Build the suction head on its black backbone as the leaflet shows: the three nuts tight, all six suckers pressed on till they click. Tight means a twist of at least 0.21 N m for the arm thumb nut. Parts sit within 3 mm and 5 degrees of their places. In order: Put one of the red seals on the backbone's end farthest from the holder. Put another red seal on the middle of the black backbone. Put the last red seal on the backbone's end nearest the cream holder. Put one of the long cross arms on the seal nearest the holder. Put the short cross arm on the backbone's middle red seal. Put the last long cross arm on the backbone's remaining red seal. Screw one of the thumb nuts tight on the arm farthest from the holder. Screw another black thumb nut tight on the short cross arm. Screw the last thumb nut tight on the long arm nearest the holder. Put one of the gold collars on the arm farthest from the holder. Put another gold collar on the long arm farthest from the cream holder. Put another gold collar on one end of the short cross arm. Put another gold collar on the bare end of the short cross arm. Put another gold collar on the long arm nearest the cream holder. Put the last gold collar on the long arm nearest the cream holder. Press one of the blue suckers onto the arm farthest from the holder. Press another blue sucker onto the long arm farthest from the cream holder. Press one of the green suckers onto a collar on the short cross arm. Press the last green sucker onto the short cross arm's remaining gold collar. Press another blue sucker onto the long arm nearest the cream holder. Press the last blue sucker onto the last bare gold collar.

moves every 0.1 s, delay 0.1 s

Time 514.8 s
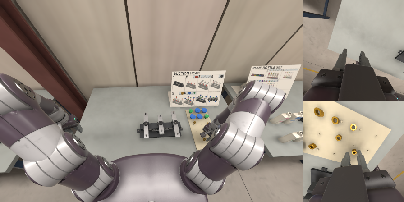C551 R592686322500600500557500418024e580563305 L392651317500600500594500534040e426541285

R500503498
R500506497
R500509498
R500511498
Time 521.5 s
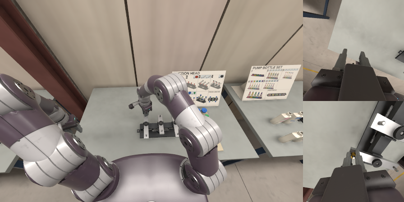C551 R489669357500600500557500418018e516563315 L392651317500600500594500534040e426541285

R500499499500500500509
hold
hold
R501496500
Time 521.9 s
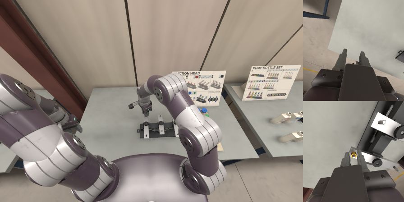C551 R489669357500600500557500418024e516563315 L392651317500600500594500534040e426541285

R501490499
R504482499
R509475499500498500500
R521478498500495500500
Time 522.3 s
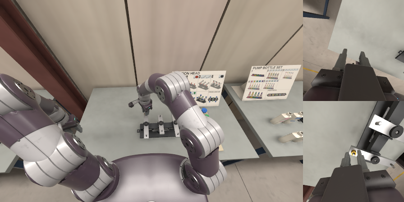C551 R490662357500600500558500418024e518559313 L392651317500600500594500534040e426541285

R538489497500491500500
R549498496500488500500
R553502496500488500500
R553502496500488500500
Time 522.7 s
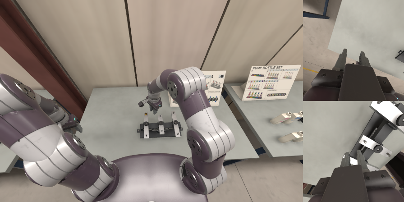C551 R508660357499600500570501428024e528554311 L392651317500600500594500534040e426541285

R553502495500487499500
R554502495500487499500
R554502495500487499500
R554503496500487499500
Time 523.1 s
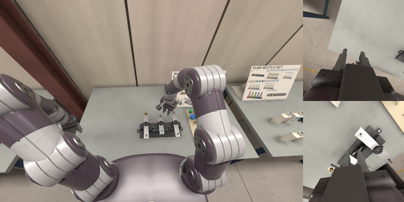C551 R531661355499600501582501443024e540551310 L392651317500600500594500534040e426541285

R554505496500487499500
R553507496500488499500
R552510496500488499500
R551513496500488499500
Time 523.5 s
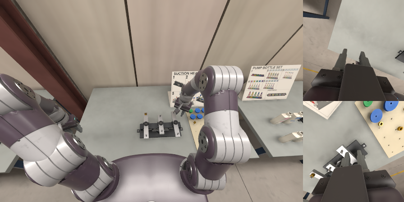C551 R553664355499600501591502459024e551552311 L392651317500600500594500534040e426541285

R551515495500488499500
R551517496500488499500
R550517496500488499500
R550517496500488499500
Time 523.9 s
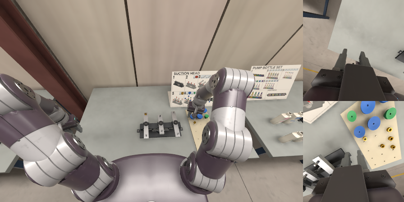C551 R574671353498600500597502476024e563558314 L392651317500600500594500534040e426541285

R550518496500488499500
R550518496500488499500
R550517496501488499500
R548517496501489499500
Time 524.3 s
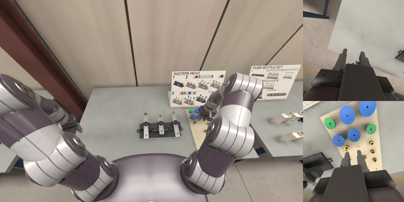C551 R596678352498600500600502494024e576566316 L392651317500600500594500534040e426541285

R541518497500490498500
R529517497500493498500
R515515498
R506510499
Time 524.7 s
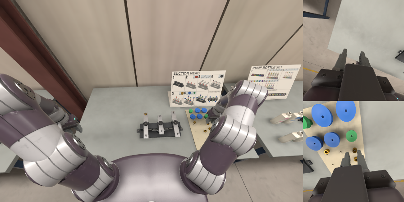C551 R608686352499600500600501504024e584573317 L392650317500600500594500534040e425541285

hold
hold
R499499499
hold
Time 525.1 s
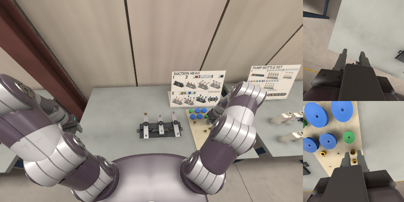C551 R609687352500600500600500504024e585574317 L392650317500600500594500534040e426541285

hold
R499504500
R499509500
R499512499
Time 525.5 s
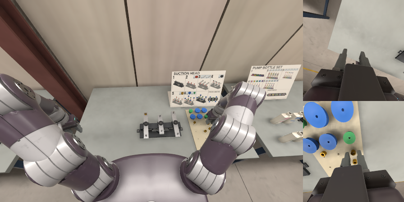C551 R608689352500600500600500504024e585576318 L392651317500600500594500534040e426541285

R499511499
R500506499
hold
hold
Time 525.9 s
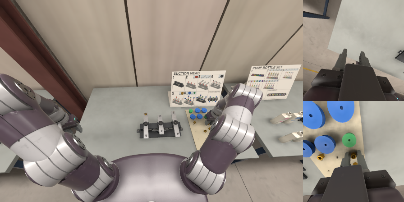C551 R608692352500600500600500504024e586578319 L392650317500600500594500534040e426541285

R499499499500499500485
hold
R500499499500500500500
hold
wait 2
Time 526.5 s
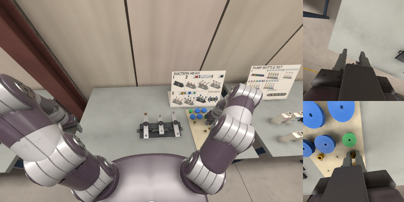C551 R608692352500600500600500505016e586578319 L392651317500600500594500534040e426541285

R500493499
R498486499
R491479497
R481475494
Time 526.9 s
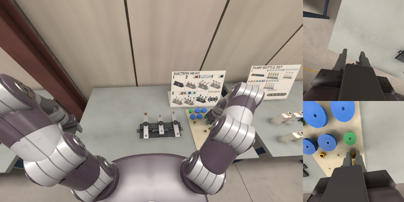C551 R607687351500600500600500505016e584574317 L392650317500600500594501534040e425541285

R468475490
R458478488
R454479487
R453479486
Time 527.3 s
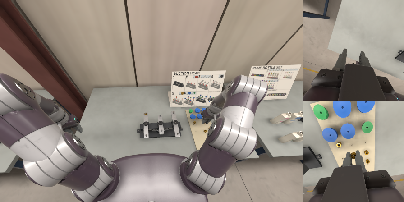C551 R591678347501600500600499505016e573562313 L392651317500600500594500534040e426541285

R453480486
R453480486
R453480486
R453480485
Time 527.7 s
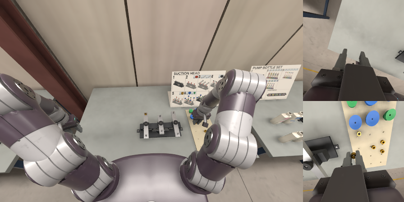C551 R571669341501600500600499505016e560552307 L392651317500600500594500534040e426541285

R453481486
R453483486
R452487486
R451491485
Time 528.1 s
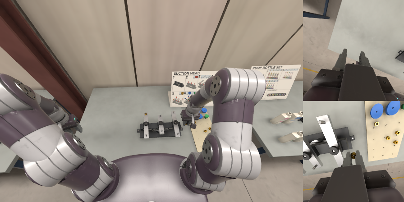C551 R548662335501600500600499505016e548546299 L392651317500600500594500534040e426541285

R451494485
R450496486
R450496486
R450496485
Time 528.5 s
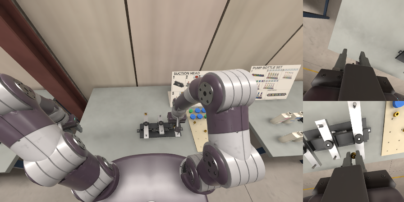C551 R529660329501600500600499505016e539544294 L392651317500600500594500534040e426541285

R450497485
R450497485
R449497486500500501500
R450497486
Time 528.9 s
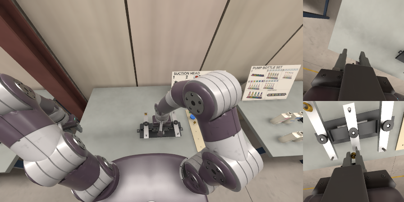C551 R508659323501600501600499505016e529544291 L392651317500600500594500534040e426541285

R454497486
R461499488
R475503492
R489506497
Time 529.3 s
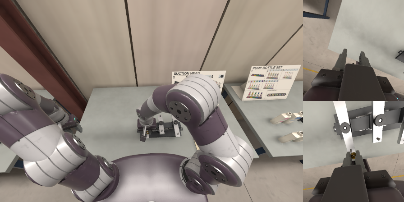C551 R491660318501600500600499505016e521546290 L392651317500600500594500534040e426541285

R498505499
hold
hold
R500499499
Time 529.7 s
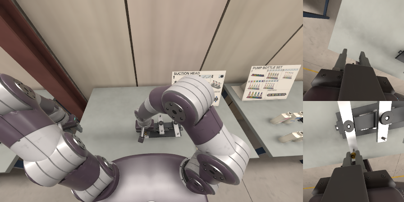C551 R491661318500600500600500505016e520547290 L392651317500600500594500534040e426541285

hold
R501501500
R502504499
R502505499
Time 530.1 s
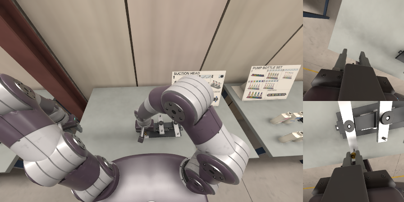C551 R491661318500600500600500505016e520547291 L392651317500600500594500534040e426541285

R502505499
R502505499
R501505499
R501505499
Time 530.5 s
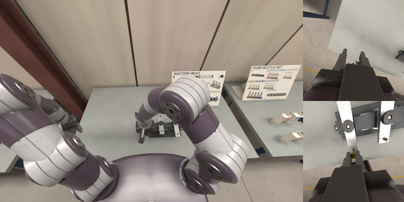C551 R491664318500600500600500505016e519548292 L392651317500600500594500534040e426541285

R501505499
R501506499
R500506500
R500505499
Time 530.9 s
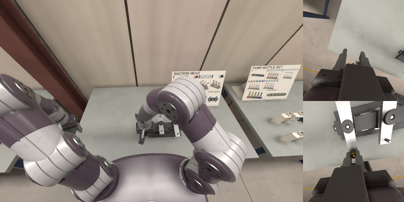C551 R491666318500600500600500505016e517550293 L392651317500600500594500534040e426541285

R500505499
R500505499
R500504499
R500502499
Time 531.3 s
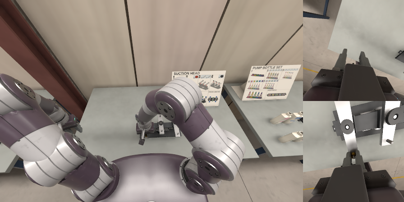C551 R491669318500600500600500505016e516551294 L392651317500600500594500534040e426541285

hold
hold
R501499499
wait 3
R501499499500500500515
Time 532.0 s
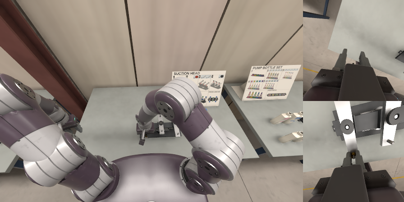C551 R491669318500600500600500505016e516551294 L392651317500600500594500534040e426541285

R501499499500500500508
hold
hold
R501498499
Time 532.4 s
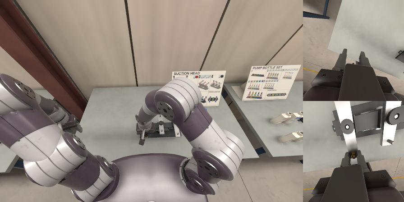C551 R491669318500600500600500505024e516551294 L392651317500600500594500534040e426541285

R501492500
R502485500
R507477500
R518477500
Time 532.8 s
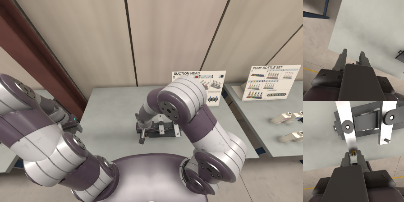C551 R493661318500600500600500505024e520547291 L392651317500600500594500534040e426541285

R534487502
R546497503500501500500
R551502504
R553503504500500500500
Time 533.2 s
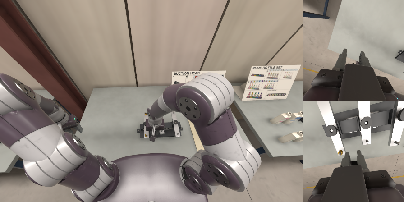C551 R509660320499600500600501504024e530544289 L392651317500600500594500534040e426541285

R553503503
R553503503
R553503504
R554503504
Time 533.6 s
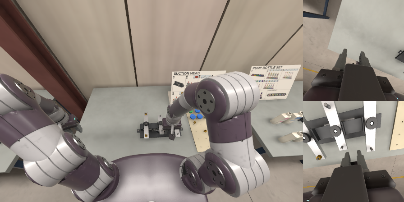C551 R534661322498600500600502504024e541543290 L392651317500600500594500534040e426541285

R554504503
R553506503
R552509504
R551512504
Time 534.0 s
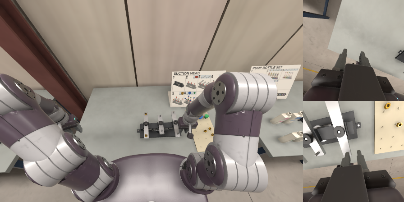C551 R553664324498600500600502504024e551544294 L392651317500600500594500534040e426541285

R551515504
R550517503500500499500
R550517503
R550517503
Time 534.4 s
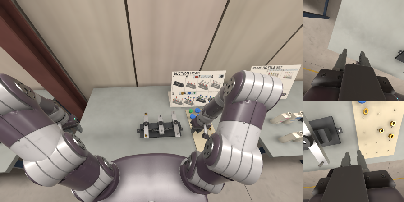C551 R574671326498600500600502505024e564550300 L392651317500600500594500534040e426541285

R550518503
R550518503
R550518503
R548518503
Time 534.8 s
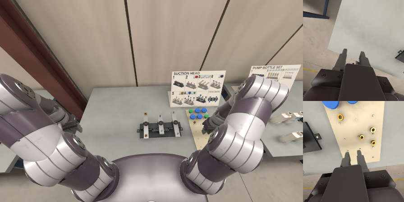C551 R595678328498600500600502505024e578559304 L392651317500600500594500534040e426541285

R542518503
R532517502
R518515500
R507510500
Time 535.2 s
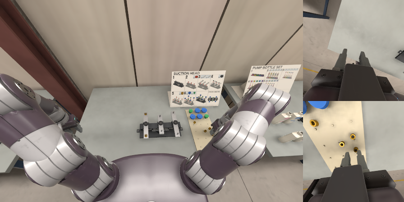C551 R609686329498600500600502505024e587567306 L392650317500600500594500534040e425541285

R501505499
hold
hold
hold
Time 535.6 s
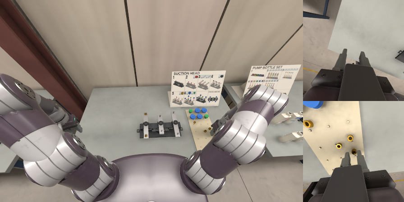C551 R609687329499600500600501504024e588568306 L392651317500600500594500534040e426541285

R501504500
R502509501500500499500
R502512501
R501510500
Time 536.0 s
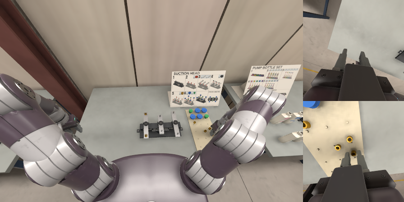C551 R610691330500600500600500505024e589571308 L392650317500600500594500534040e426541285

R500506499
hold
hold
R499499499500500500485
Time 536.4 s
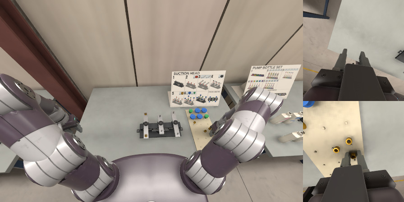C551 R610692330500600500600500504024e590572308 L392650317500600500594500534040e426541285

hold
R500499499
hold
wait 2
R500493499
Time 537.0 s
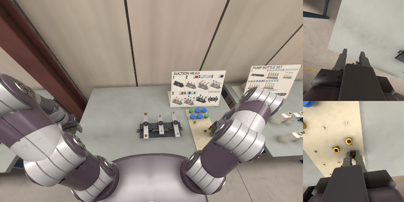C551 R610692330500600500600500504016e590572308 L392650317500600500594500534040e426541285

R498487500
R491480501
R482476503
R469476507500500500500
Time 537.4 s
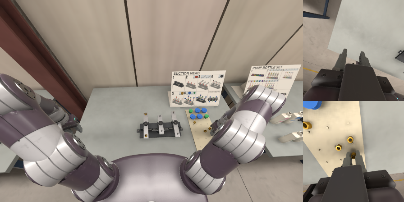C551 R607686330500600500600500504016e585566307 L392650317500600500594501534040e425541285

R458479510
R453481511
R453481510
R453481510
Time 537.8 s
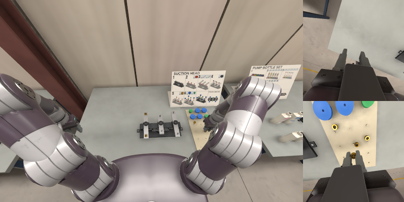C551 R590677335501600500600499504016e571557307 L392651317500600500594500534040e426541285

R453481511
R453481511
R453481511
R453482511
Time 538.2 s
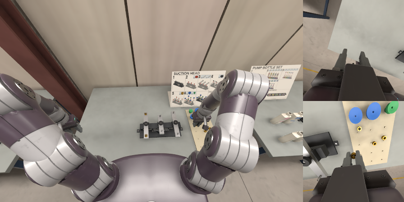C551 R570669339501600500600499504016e558551305 L392651317500600500594500534040e426541285

R453483511
R453485511500500501500
R452488511
R451491512
